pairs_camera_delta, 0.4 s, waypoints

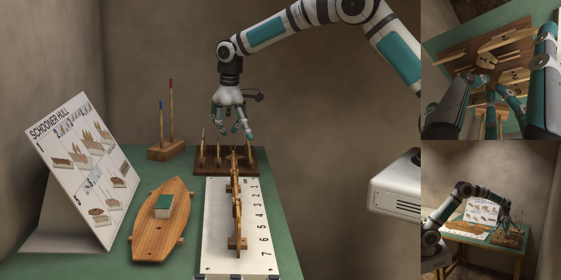R 56 -33 1536, -2 93 36, -96 8 -26, 19, tips 0 -18 146, 109 -36 132, 10 14 146, -10 14 146, -113 -36 129. Base. Camera 517, 1 -96 -28

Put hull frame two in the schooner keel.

position x=-26 y=+6 z=-13 rotation rx=+4.6 ry=+12.9 rz=+4.8 grip=+1 thumb thumb_x=+0 thumb_y=+0 thumb_z=+0 index index_x=+3 index_y=-1 index_z=-4 middle middle_x=+0 middle_y=+0 middle_z=+0 ring ring_x=+0 ring_y=+0 ring_z=+0 little little_x=+0 little_y=+0 little_z=+0
